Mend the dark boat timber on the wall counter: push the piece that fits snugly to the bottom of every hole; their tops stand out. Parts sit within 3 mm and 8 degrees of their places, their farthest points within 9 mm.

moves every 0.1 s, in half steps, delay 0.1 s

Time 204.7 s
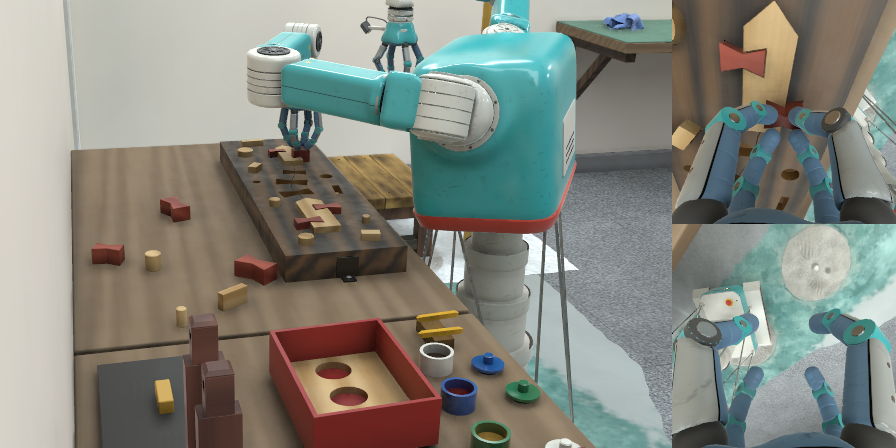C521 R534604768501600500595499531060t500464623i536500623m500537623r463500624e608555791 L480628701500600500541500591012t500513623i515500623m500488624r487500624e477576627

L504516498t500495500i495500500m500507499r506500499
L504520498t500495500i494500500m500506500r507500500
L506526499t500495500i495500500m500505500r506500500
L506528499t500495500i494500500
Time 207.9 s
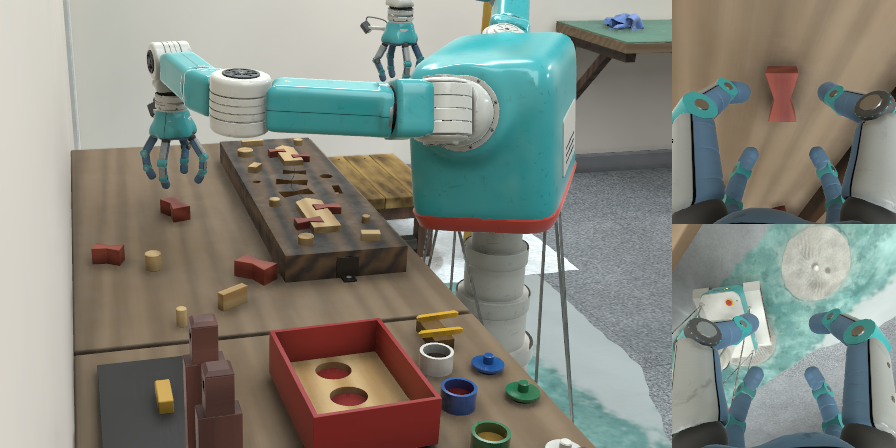C521 R534604768501600500595499531060t500464623i536500623m500537623r463500624e608555791 L423630643501600500519500598075t500545623i545500623m500456623r456500623e468578580

hold
hold
L510500503
L510504503t500496500i496500500m500504500r504500500
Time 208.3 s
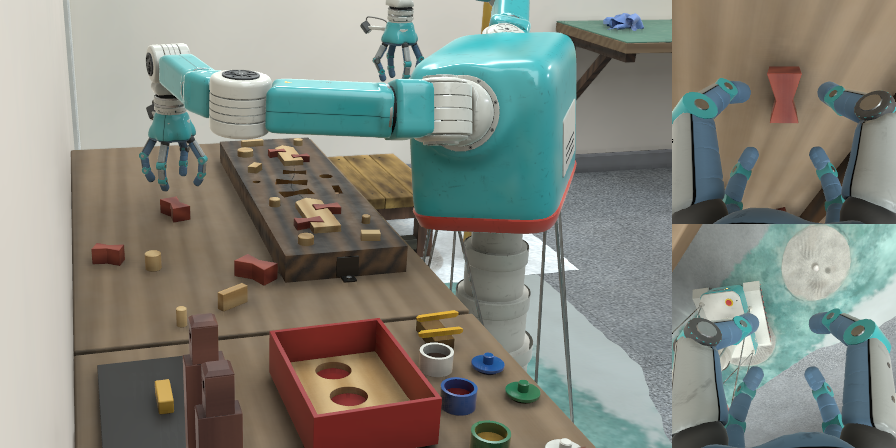C521 R534604768501600500595499531060t500464623i536500623m500537623r463500624e608555791 L423630643500600500519500598075t500545623i545500623m500456623r456500623e468578580

L510522505t500495500i495500500m500505500r505500500
L510542505502502502500t500495500i495500500m500505500r505500500
L510550505t500495500i495500500m500505500r505500500
L510548505t500495500i495500500m500505500r505500500
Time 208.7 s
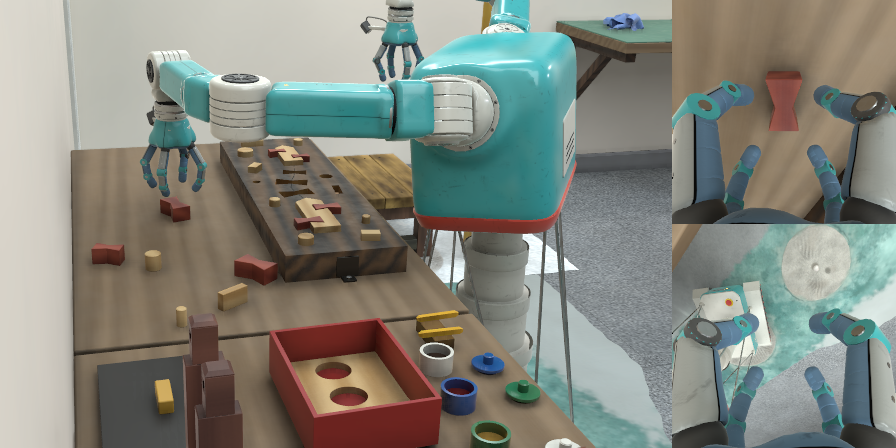C521 R534604768501600500595499531060t500464623i536500623m500537623r463500624e608555791 L423636644500600500519500598066t500540623i540500624m500460623r460500623e467581580

L510536503t500495500i495500500m500505500r506500500
L510522501t500495500i494500500m500505500r506500500
L510508501t500495500i494500500m500505500r506500500
Lt500495500i494500500m500505500r506500500
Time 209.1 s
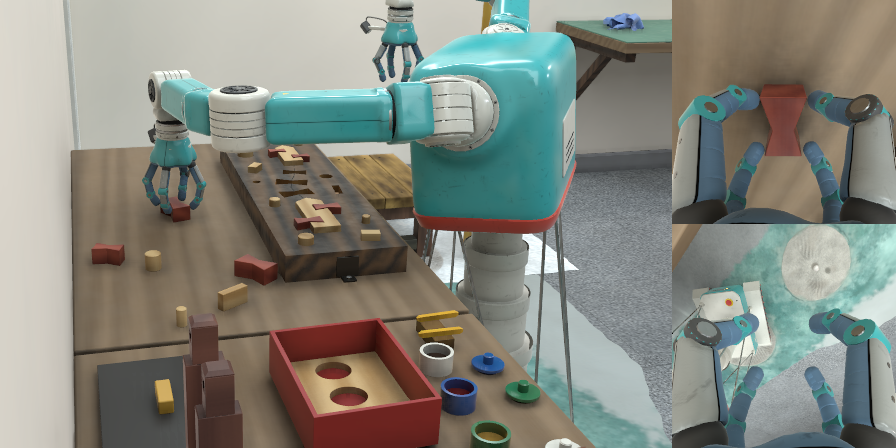C521 R534604768501600500595499531060t500464623i536500623m500537623r463500624e608555791 L423643644499600500519500598054t500534623i534500624m500466623r467500624e467584581

Lt500495500i494500500m500505500r506500500
Lt500495500i494500500m500505500r506500500
Lt500494500i499500500m500505500r506500500
Li500500499m500505500r501500499
